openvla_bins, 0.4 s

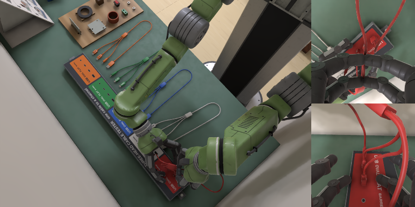R 50 212 911, 55 81 19, -75 58 -31, 77, tips 18 -46 147, 18 47 149, -18 28 146, -18 -28 146. L 85 197 831, -23 33 91, -11 92 -37, 0, tips 18 7 132, 18 -4 132, -18 -5 132, -18 6 132. Base. Camera 980, 6 -36 -93

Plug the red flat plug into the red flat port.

121 123 126 128 128 128 176 128 128 128 128 131 127 128 128 128 128 128 128 128 128 128 128 128 128 0 128 128 128 128 128 128 128 128 128 128 128 128 128 128 128
